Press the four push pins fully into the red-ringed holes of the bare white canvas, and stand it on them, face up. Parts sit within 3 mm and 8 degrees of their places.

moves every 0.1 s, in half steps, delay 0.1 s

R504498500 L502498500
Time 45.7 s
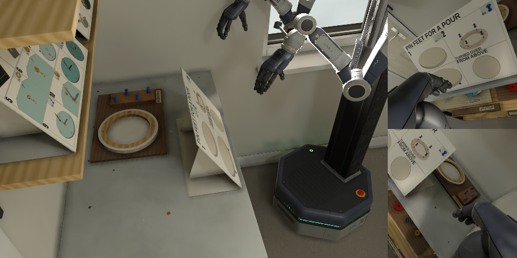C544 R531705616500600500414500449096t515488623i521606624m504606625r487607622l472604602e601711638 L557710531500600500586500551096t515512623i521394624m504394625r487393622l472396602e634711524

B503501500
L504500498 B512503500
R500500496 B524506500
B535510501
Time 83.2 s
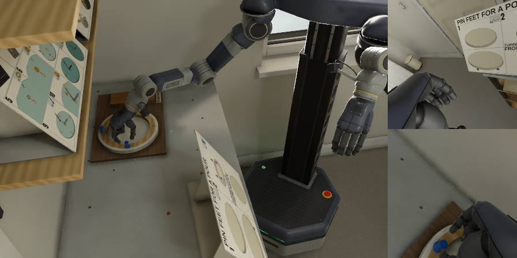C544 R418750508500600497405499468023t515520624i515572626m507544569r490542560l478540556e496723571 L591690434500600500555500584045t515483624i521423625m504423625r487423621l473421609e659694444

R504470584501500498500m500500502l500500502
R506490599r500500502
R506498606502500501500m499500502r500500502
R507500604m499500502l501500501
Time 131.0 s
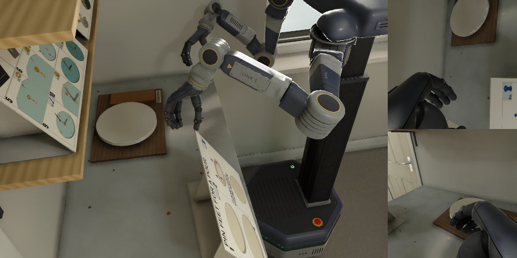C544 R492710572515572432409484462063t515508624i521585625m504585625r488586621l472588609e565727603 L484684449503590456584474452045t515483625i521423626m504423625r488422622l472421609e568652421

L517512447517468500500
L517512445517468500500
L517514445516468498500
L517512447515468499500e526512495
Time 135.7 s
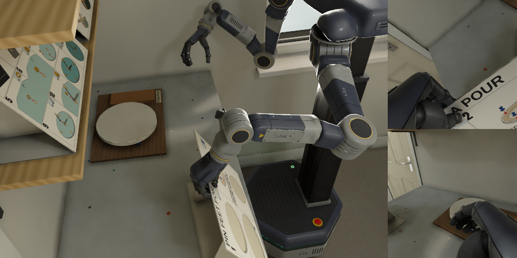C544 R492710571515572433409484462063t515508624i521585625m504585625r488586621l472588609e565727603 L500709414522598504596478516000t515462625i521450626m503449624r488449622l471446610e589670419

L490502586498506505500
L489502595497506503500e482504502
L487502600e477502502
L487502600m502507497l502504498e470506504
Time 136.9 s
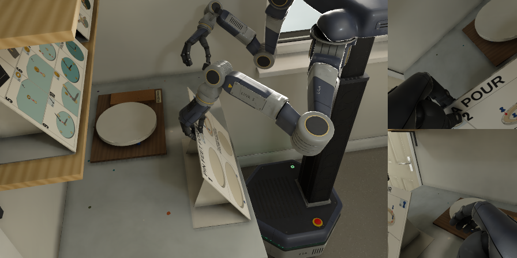C544 R492710572515572433409484462063t515508624i521585625m504585625r488586621l472588609e565727603 L490709473520598502597479511000t515462625i521450626m505449624r488449622l471446610e564671425

L487502600e426498543
L488502598e429496546
L488502587
L491502569
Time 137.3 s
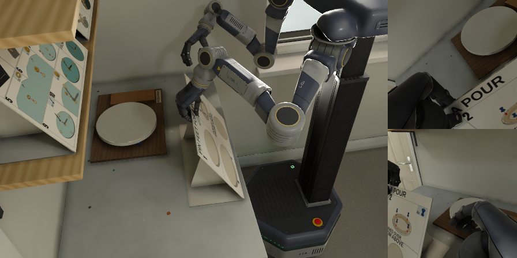C544 R492710572515572433409484462063t515508624i521585625m504585625r488586621l472588609e565727603 L486709494520598502597479510000t515462625i521450626m505449624r488449622l471446610e548669433

L495502540
L500502513i498523488r501508496l503504499
hold
L502502499
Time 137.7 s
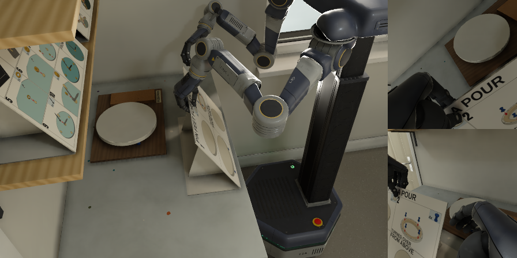C544 R492710572515572432409484462063t515508624i521585625m504585625r488586621l472588609e565727603 L485709503520598502597479511000t515462625i521450626m505449624r488449622l472446610e541669439

Lt505467484i499517493m500505498r501506497l502503499
L502500499t502488496i500506498m500502499r501502499l501501500
L502498499t500501500i501500500m500499500r500499500l500499500
L500498500t500501500i501499500m500498500r500498500l500498500
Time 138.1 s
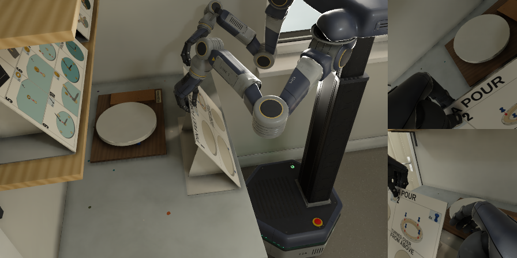C544 R492710572515572432409484462063t515508624i521585625m504585625r488586621l472588609e565727603 L485709503520598502597480511000t515464625i520449626m505449624r487449622l472446610e541669439

L499494498t500502500i500495501m500496500r500496500l500496500
L495478498t500502499i500495500m500495500r500495500l500495500
L491462499t501509499i500484499m500487501r501489500l501491499
L487450498t501519499i500474497m500482501r500480500l499483499e486466507
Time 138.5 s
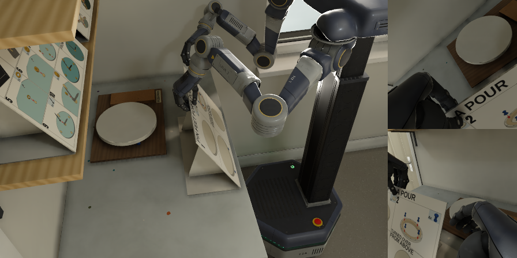C544 R492710572515572432409484462063t515508624i521585625m504585625r488586621l472588609e565727603 L483706503519598502597481511007t515468625i521446627m505444624r487444622l472441610e541668439

L484446497t500515500i500475497m499485501r500485499l500485500
L485448499i500487499m499488500r500490499l500488500
L487458500i500498501r500494500l501493500
L494476500
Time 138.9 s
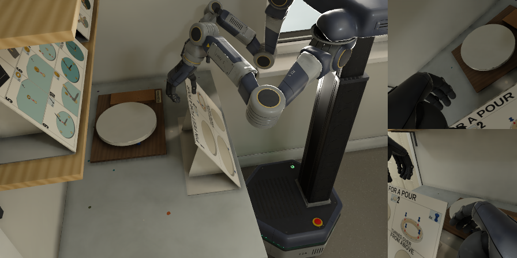C544 R492710572515572432409484462063t515508624i521585625m504585625r488586621l472588609e565727603 L480695503519598502598481511046t515484625i521421625m504425625r488427621l472423610e538661441

L500490500t500499500r500497500
Li500501500
hold
hold
hold
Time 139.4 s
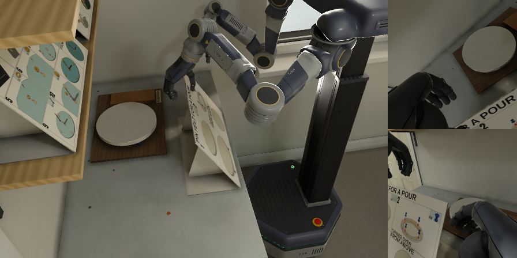C544 R492710572515572432409484462063t515508624i521585625m504585625r488586621l472588609e565727603 L479693503519598502598481511045t515483625i521423625m504423625r488423622l473421609e537660441

L502502499
L504502499
hold
hold
hold
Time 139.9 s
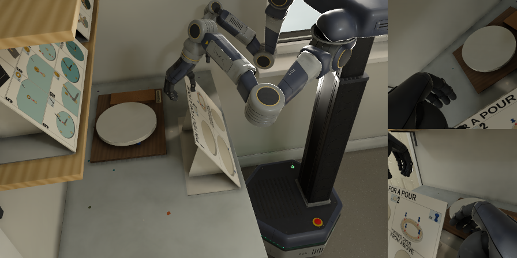C544 R492710572515572432409484462063t515508624i521585625m504585625r488586621l472588609e565727603 L479693503519598502597481511045t515483625i521423625m504423625r488423622l473421609e537660441

hold
hold
hold
hold
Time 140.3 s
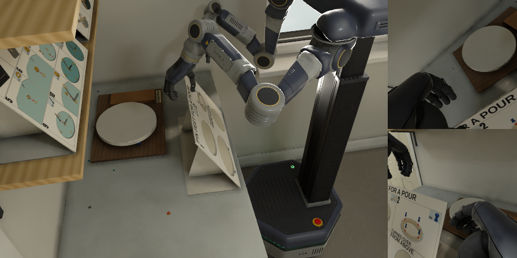C544 R492710572515572432409484462063t515508624i521585625m504585625r488586621l472588609e565727603 L479693503519598502598481511045t515483625i521423625m504423625r488423622l473421609e537660441

hold
hold
hold
hold
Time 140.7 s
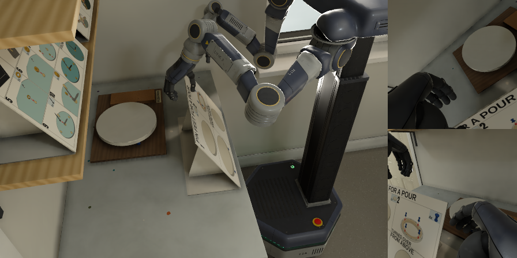C544 R492710572515572432409484462063t515508624i521585625m504585625r488586621l472588609e565727603 L479693503519598502598481511045t515483625i521423625m504423625r488423622l473421609e537660441

done
